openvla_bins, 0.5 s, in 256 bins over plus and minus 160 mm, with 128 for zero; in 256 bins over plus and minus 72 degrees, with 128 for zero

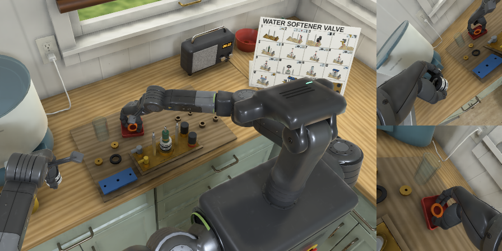R -214 4 1259, -4 66 75, -84 -43 34, 36, tips 15 21 125, 24 72 126, 6 72 125, -10 43 56, -22 42 51. L -374 145 906, -4 66 75, 37 71 -60, 34, tips 15 -22 124, 24 -71 125, 6 -72 125, -10 -43 56, -22 -42 51. Base. Camera 994, 5 -65 -75

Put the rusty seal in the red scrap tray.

128 128 128 128 128 128 118 128 123 128 128 134 128 128 132 128 128 127 129 128 128 128 128 128 128 128 128 128 53 128 128 128 128 128 128 128 128 128 128 128 128 128 128 128 128 128 128
